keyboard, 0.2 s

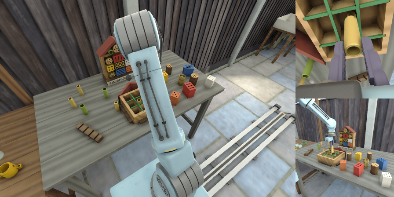R -14 550 600, 0 100 0, 53 0 -84, 22. Base. Camera 716, 0 74 67, 100 0 0

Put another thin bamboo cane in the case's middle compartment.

> f12 x10
